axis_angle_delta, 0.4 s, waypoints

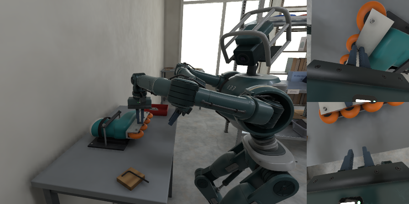R 381 98 108, 50 -1 -86, 0 -100 1, 26. L 535 99 98, 1 -1 -100, 98 20 1, 9. Base. Camera 330 831 438, 18 -94 -30, -98 -18 -1

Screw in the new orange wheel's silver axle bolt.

right position: 0.0 0.0 0.0
left position: 0.1 0.0 -0.1; rotation: 0.00 0.00 -1.00 11.5; gripper: 0.0
base: 0.0 0.0 0.0
